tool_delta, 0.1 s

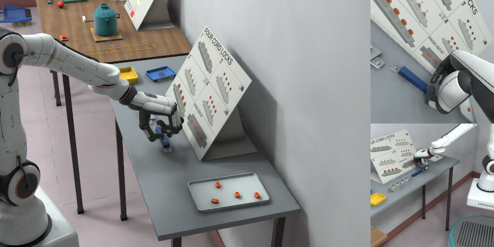R -45 1048 1517, 24 96 -15, 94 -19 27, 0, tips 25 53 154, 26 82 156, 9 62 105, -14 57 94, -30 55 85. Base. Camera 1077, 1 55 84, 100 -1 0

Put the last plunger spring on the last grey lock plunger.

R504499507t500500500i500500500m500500500r500501499l500500500 B500500500
